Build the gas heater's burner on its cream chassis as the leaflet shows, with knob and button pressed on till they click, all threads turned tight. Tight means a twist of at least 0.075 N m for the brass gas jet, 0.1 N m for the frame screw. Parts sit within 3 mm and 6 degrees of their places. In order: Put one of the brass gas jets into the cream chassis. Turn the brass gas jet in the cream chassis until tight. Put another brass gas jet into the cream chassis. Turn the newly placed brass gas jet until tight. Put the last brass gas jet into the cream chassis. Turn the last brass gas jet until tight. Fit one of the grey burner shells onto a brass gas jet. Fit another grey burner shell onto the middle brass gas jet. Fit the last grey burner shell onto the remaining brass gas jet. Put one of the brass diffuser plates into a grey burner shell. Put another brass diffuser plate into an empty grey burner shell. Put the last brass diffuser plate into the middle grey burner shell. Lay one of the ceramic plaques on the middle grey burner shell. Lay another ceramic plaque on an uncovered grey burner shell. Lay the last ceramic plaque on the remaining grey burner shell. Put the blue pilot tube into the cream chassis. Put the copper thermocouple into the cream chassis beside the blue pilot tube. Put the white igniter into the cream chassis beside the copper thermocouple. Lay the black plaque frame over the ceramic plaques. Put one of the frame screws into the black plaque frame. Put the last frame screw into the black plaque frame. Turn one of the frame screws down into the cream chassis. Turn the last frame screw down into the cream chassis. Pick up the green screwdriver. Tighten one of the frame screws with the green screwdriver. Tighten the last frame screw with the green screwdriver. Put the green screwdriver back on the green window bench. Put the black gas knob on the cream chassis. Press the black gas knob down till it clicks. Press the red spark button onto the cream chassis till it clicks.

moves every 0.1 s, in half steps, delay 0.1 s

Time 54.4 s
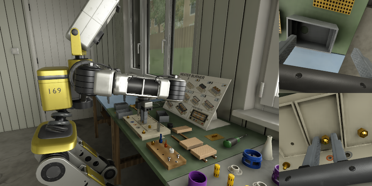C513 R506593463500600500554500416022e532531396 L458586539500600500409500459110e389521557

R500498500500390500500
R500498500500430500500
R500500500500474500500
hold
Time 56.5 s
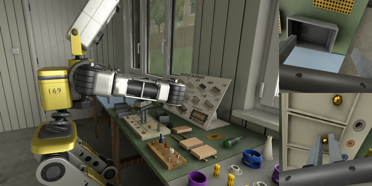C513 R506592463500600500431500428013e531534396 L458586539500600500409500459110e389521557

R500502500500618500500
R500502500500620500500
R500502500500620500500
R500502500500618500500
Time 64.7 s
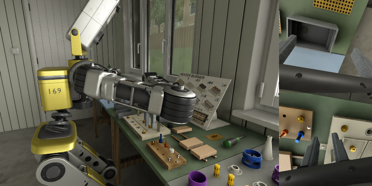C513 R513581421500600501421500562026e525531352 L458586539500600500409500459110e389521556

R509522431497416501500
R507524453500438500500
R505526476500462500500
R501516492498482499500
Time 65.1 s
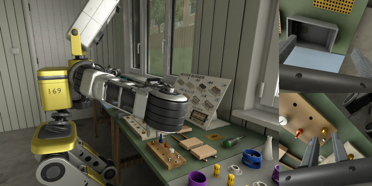C513 R514585408500600501401500513026e515529337 L458586539500600500409500459110e389521556

hold
R500500500
hold
R500502500
R500512500
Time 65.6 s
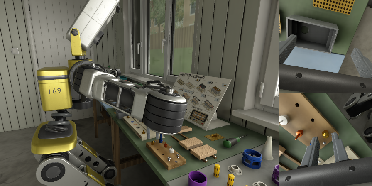C513 R515587408500600500400500508026e514530336 L458586539500600500409500459110e389521556

R500526500
R500532500502500501500
R499528502
R500516500500502500500
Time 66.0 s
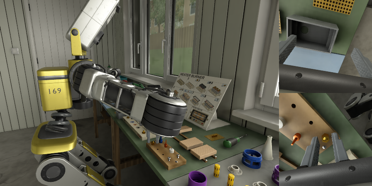C513 R514592408500600500400500508026e514532336 L458586539500600500409500459110e389521556

hold
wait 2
R500500500500500500483
hold
hold
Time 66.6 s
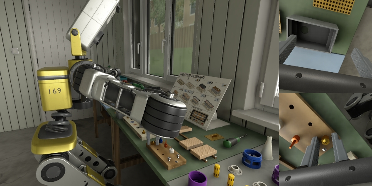C513 R514593408500600500400500509026e514532336 L458586539500600500409500459110e389521556

hold
R499486502500498500500
R499460502500494500495
R497450518500472500500
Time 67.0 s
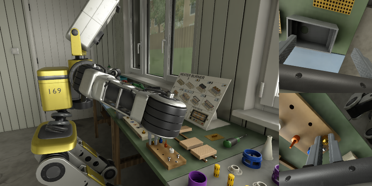C513 R514591408500600500400500508013e514531336 L458586539500600500409500459110e389521556

R492458544500438500500
R488470566500414500500
R485480573500406500500
R484488575500406500500
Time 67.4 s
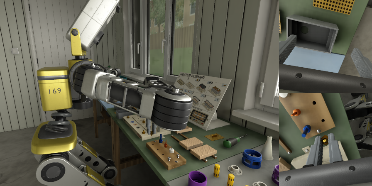C513 R513584416500600500405500470013e521531344 L458586539500600500409500459110e389521556

R483492577500406500500e541500589
R483494577501404498500e534496590
R483496577501404498500e527498585
R483498577500404500500e520498587
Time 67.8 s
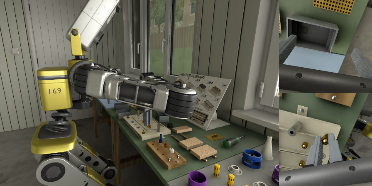C513 R509581433500600500447500415013e529532364 L458586539500600500409500459110e389521557

R483498579500406500500
R483500579502406501500
R483502577502404501500
R483504577500404500500
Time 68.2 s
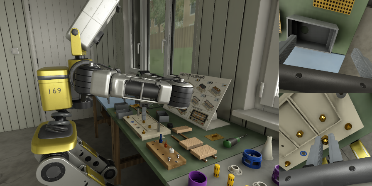C513 R505581449500600500514500401013e532531383 L458586539500600500409500459110e389521557

R483504577501404498500
R483506577503404499500
R483510577502404501500
R486514572500410500500
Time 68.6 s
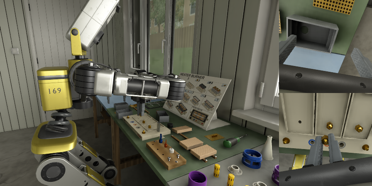C513 R501583468500600500581500441013e530531404 L458586539500600500409500459110e389521557

R487520561500418500500
R492526542502438501500
R497532520502468501500
R498526506501490498500
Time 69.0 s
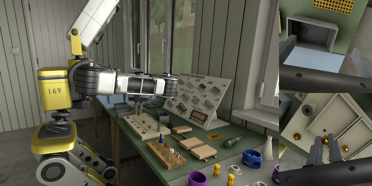C513 R499586479500600500599500487013e527531412 L458586539500600500409500459110e389521557

R500514500501498498500
hold
hold
hold
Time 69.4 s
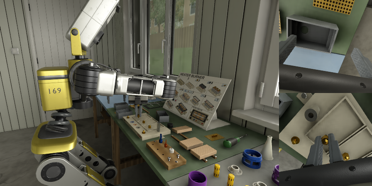C513 R499590479501600501600499492013e527533413 L458586539500600500409500459110e389521557

R500500500499500502500
R500502500
R501506498497500501500
R501508498
